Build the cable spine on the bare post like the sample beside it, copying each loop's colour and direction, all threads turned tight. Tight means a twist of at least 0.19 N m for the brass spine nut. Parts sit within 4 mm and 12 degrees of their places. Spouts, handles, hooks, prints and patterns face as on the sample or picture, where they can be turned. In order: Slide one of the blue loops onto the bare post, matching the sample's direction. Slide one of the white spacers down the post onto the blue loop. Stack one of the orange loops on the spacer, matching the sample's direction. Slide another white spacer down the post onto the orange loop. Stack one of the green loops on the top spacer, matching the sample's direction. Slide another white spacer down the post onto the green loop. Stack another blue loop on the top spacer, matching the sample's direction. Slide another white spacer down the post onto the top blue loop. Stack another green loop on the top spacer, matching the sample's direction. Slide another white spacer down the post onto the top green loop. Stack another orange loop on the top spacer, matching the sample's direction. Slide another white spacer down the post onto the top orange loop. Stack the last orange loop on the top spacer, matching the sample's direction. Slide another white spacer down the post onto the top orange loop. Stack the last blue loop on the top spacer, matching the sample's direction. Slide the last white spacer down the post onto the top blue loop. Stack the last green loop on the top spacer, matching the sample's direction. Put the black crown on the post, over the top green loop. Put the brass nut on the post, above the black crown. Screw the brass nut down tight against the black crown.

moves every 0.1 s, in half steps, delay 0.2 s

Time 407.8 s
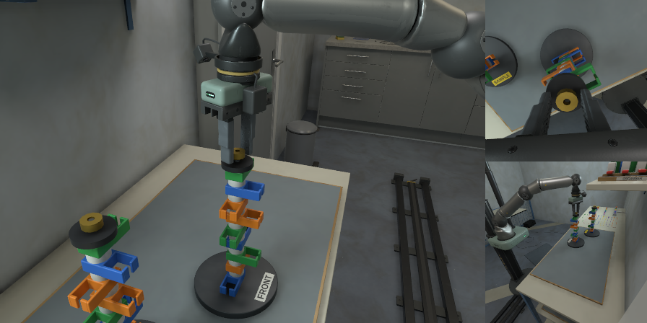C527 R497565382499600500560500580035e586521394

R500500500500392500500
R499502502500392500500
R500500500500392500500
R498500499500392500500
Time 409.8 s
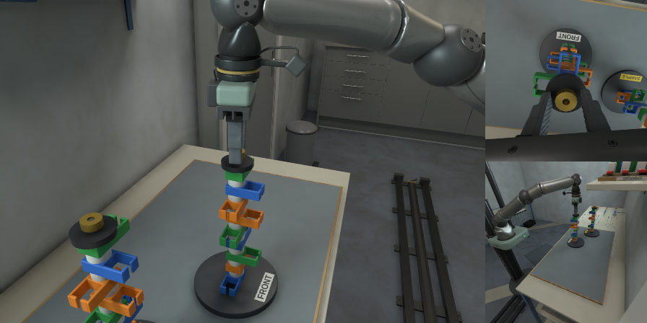C527 R497565382500600500490500401035e583526401

hold
R500500500500502500465
hold
hold
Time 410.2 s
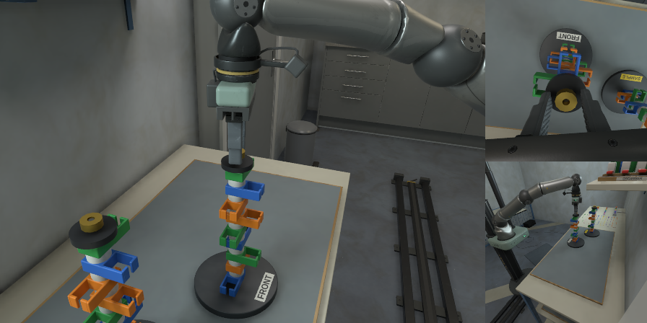C527 R497565382500600500489500401035e583526401

hold
R500500500500524500500
R500500500500568500500
R500500500500598500500
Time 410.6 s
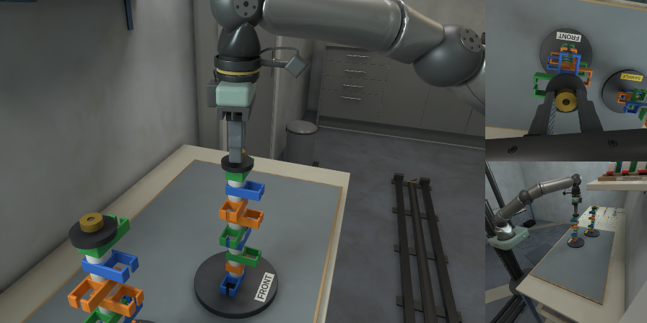C527 R497565382500600500486500401025e583526401

R500500500500606500500e501498498
R500500500500608500500
R500500500500608500500
R500500500500608500500
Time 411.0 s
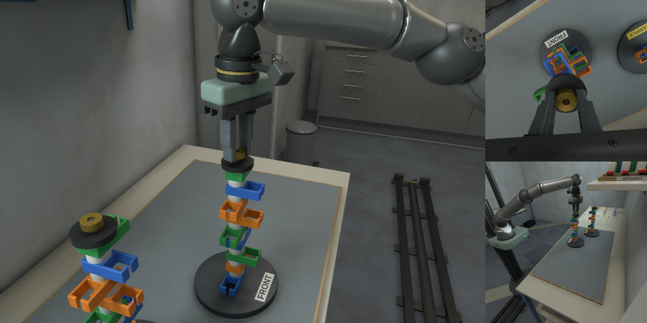C527 R497565382500600500424500435025e583525401

R500500500500608500500
R500500500500608500500
R500500500500608500500
R500500500500608500500
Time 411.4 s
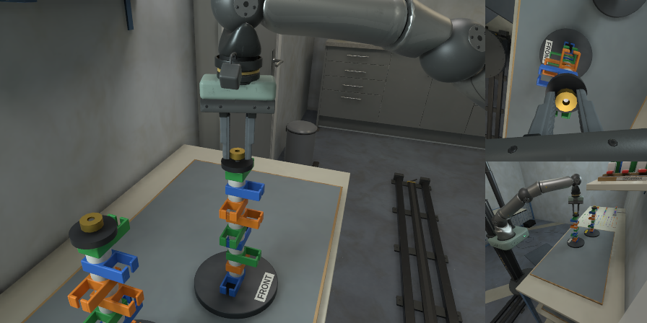C527 R497565382500600500401500512025e584524399

R500500500500608500500
R498500499500608500500
R498500499500608500500e498502495
R500500500500608500500
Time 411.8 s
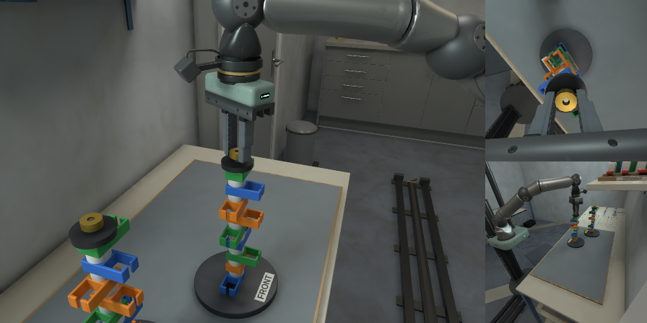C527 R497565382500600500441500581025e585522397

R500500500500608500500
R500500500500608500500
R500500500500608500500
R500500500500608500500
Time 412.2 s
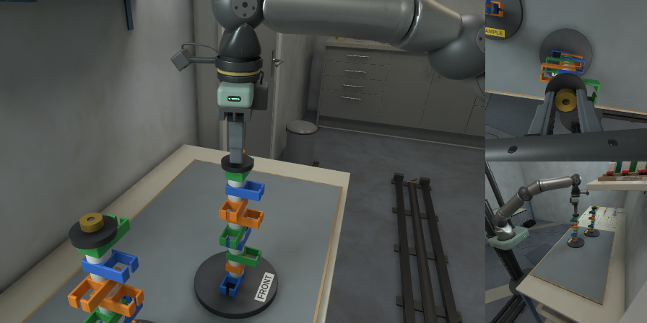C527 R497565382500600500519500598025e585522396

R500500500500608500500
R500500500500608500500
R500500500500608500500
R500500500500608500500
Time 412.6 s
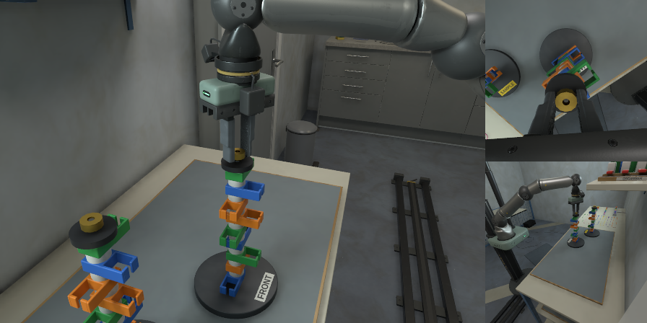C527 R497565382500600500585500553025e586521393

R500500500500608500500
R500500500500608500500e501498498
R500500500500608500500
R500500500500608500500
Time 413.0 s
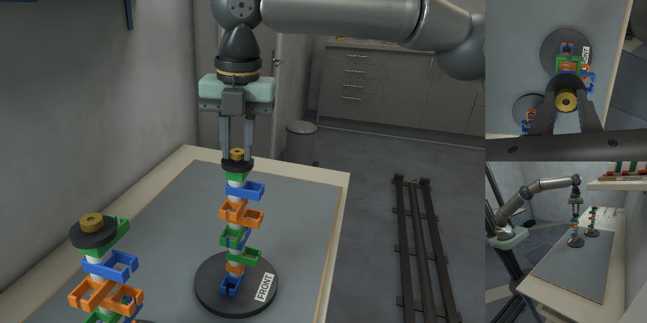C527 R497565382500600500596500474025e586521391

R500500500500608500500
R500500500500584500500
R500500500500540500500
hold
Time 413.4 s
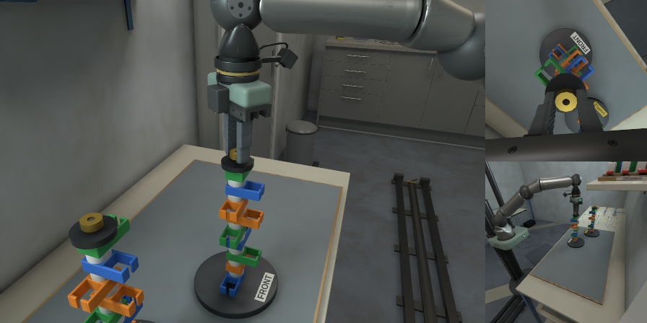C527 R497565382500600500548500412025e586520389

hold
R500500500500500500510
hold
hold
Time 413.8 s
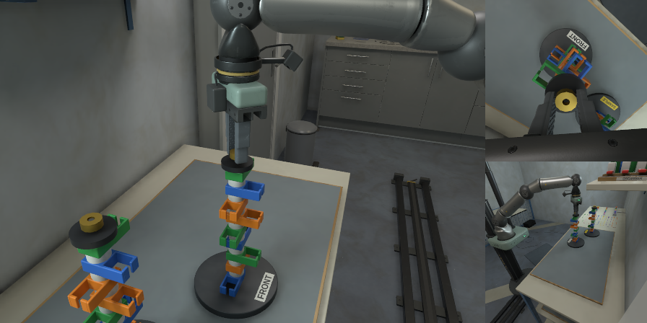C527 R497565382500600500539500408027e586520389

hold
R500500500500492500500
R500500500500454500500
R500500500500414500500
R500500500500396500500
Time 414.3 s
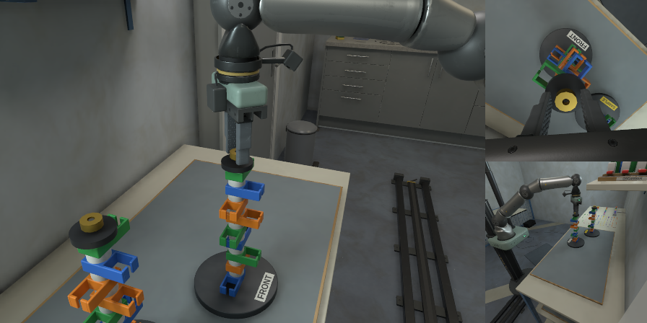C527 R497565382500600500541500409035e586520389

R500500500500392500500
R500500500500392500500
R500500500500392500500
R500500500500392500500
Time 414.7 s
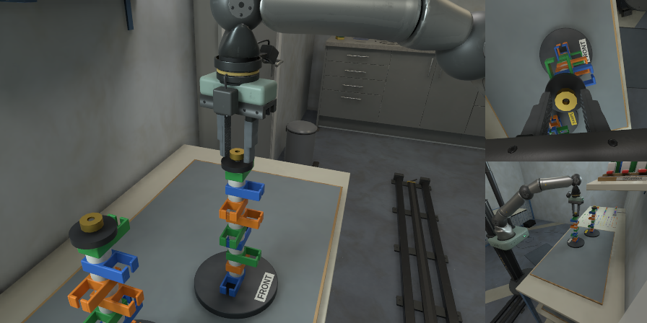C527 R497565382500600500591500460035e586520391

R500500500500392500500
R502500501500392500500
R500500500500392500500e498504515
R500500500500392500500
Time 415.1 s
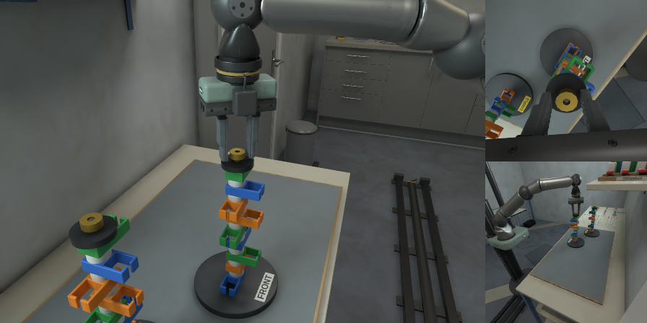C527 R497565382500600500592500539035e586521392

R500500500500392500500
R501500498500392500500
R500500500500392500500
R499502502500392500500
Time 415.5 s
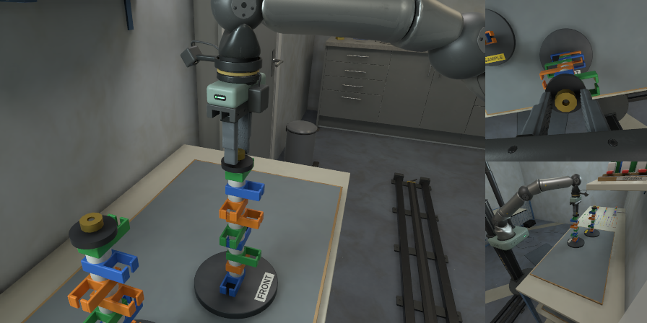C527 R497565382500600500533500594035e585521395

R500500500500392500500
R500500500500392500500
R500500500500394500500
R500500500500394500500
